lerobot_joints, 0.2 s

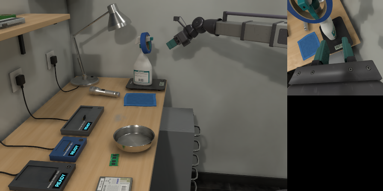R joints 50 110 113 28 -42 -33, 585 -541 243, 72 -36 -59, -48 -88 -4, 33. Torso joints 631. Base. Camera 895 901 553, -10 -92 -38, -99 11 0
{"j1.pos": 49.7, "j2.pos": 110.3, "j3.pos": 113.3, "j4.pos": 28.1, "j5.pos": -42.1, "j6.pos": -32.6, "grip.pos": 36, "t1.pos": 630.8, "forward.pos": 0.0, "left.pos": 0.0, "turn_left.pos": 0.0}

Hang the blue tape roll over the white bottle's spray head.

{"j1.pos": 50.0, "j2.pos": 102.6, "j3.pos": 105.7, "j4.pos": 26.7, "j5.pos": -41.6, "j6.pos": -33.8, "grip.pos": 75, "t1.pos": 630.8, "forward.pos": 0.0, "left.pos": 0.0, "turn_left.pos": 0.0}
